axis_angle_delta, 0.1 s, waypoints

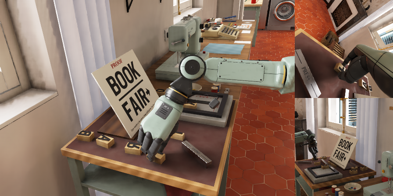R 633 72 27, 26 -14 -96, 48 88 0, 11, tips 20 34 148, 21 76 150, 8 53 89, -13 48 79. Base. Camera 547 632 484, 16 -88 -44, -99 -14 -6

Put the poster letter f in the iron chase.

position: 0.0 0.0 1.0; rotation: 0.45 -0.89 0.09 0.2; gripper: 0.0; thumb: 0.1 1.1 -0.3; index: 0.1 -1.2 -0.3; middle: 0.0 0.0 -0.6; ring: 0.0 0.0 -0.5
